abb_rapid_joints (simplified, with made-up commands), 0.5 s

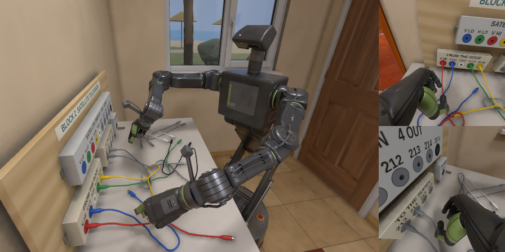R joints 95 26 -102 79 -114 105 -1, 595 -244 108, 51 -9 -86, -44 -88 -17, 10, tips 17 30 106, 18 65 107, 7 43 73, -10 39 63, -22 39 56. L joints 79 19 -65 29 108 -56 -3, 715 132 115, -12 -63 -77, -98 19 0, 10, tips 17 -29 106, 17 -65 107, 6 -43 74, -10 -40 66, -21 -39 60. Torso joints 374. Base. Camera 914 481 574, -62 -64 -45, -73 68 3
T_ROB_R: MoveAbsJ [94.9,26.4,-102.5,79.1,-113.8,104.5,-0.8], v10, fine, tool0;
T_ROB_R: g_MoveTo 9.7;
T_ROB_R: Set_thumb [17.1,29.5,106.3];
T_ROB_R: Set_index [17.5,65.1,107.3];
T_ROB_R: Set_middle [6.5,43.3,72.6];
T_ROB_R: Set_ring [-9.5,39.5,63.3];
T_ROB_R: Set_little [-21.5,39.1,56.2];
T_ROB_L: MoveAbsJ [79.0,18.8,-64.9,28.7,107.7,-55.9,-2.6], v10, fine, tool0;
T_ROB_L: g_MoveTo 9.8;
T_ROB_L: Set_thumb [17.5,-29.4,106.4];
T_ROB_L: Set_index [17.5,-65.2,107.5];
T_ROB_L: Set_middle [6.2,-43.2,74.4];
T_ROB_L: Set_ring [-9.8,-39.9,65.6];
T_ROB_L: Set_little [-21.4,-39.3,59.6];
Set_torso [374.5];
Set_base [0.0,0.0,0.0];

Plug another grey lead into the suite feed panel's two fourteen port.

T_ROB_R: MoveAbsJ [100.3,45.0,-109.0,110.1,-123.5,93.4,-14.9], v300, fine, tool0;
T_ROB_R: g_MoveTo 9.6;
T_ROB_R: Set_thumb [16.8,29.7,106.2];
T_ROB_R: Set_index [17.2,64.7,107.3];
T_ROB_R: Set_middle [6.5,43.7,74.3];
T_ROB_R: Set_ring [-9.5,40.5,65.9];
T_ROB_R: Set_little [-21.5,39.1,60.0];
T_ROB_L: MoveAbsJ [79.1,18.7,-64.9,28.6,107.7,-56.0,-2.5], v10, fine, tool0;
T_ROB_L: g_MoveTo 9.7;
T_ROB_L: Set_thumb [17.4,-29.5,106.4];
T_ROB_L: Set_index [17.4,-64.9,107.4];
T_ROB_L: Set_middle [6.3,-43.4,74.7];
T_ROB_L: Set_ring [-9.9,-39.8,65.6];
T_ROB_L: Set_little [-20.7,-39.5,58.9];
Set_torso [373.6];
Set_base [-0.1,0.0,0.0];
